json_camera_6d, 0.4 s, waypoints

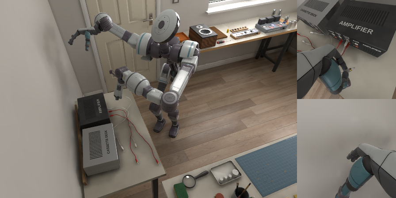R -508 -392 1458, -40 92 1, -90 -39 18, 119, tips 21 -14 152, 30 130 154, 6 130 155. L -241 -33 1698, 3 30 95, 23 -93 29, 0, tips 24 -45 132, 27 -69 135, 8 -56 79. Base. Camera 1277, -4 -71 -70
{"right": {"position": [-0.508, -0.392, 1.458], "rotation": [-0.169, -0.059, -0.984, -0.901, -0.394, 0.178], "gripper": 0.119, "thumb": [0.021, -0.014, 0.152], "index": [0.030, 0.130, 0.154], "middle": [0.006, 0.130, 0.155]}, "left": {"position": [-0.241, -0.033, 1.698], "rotation": [-0.973, -0.209, 0.102, 0.230, -0.930, 0.286], "gripper": 0.000, "thumb": [0.024, -0.045, 0.132], "index": [0.027, -0.069, 0.135], "middle": [0.008, -0.056, 0.079]}, "base": [0.000, 0.000, 0.000]}

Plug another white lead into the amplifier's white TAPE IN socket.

{"right": {"position": [-0.509, -0.391, 1.457], "rotation": [-0.170, -0.057, -0.984, -0.901, -0.395, 0.179], "gripper": 0.119, "thumb": [0.021, -0.014, 0.152], "index": [0.030, 0.130, 0.154], "middle": [0.006, 0.130, 0.155]}, "left": {"position": [-0.210, 0.024, 1.654], "rotation": [-0.991, 0.099, -0.085, -0.110, -0.985, 0.135], "gripper": 0.000, "thumb": [0.027, -0.065, 0.122], "index": [0.032, -0.048, 0.121], "middle": [0.008, -0.056, 0.079]}, "base": [0.000, 0.000, 0.000]}
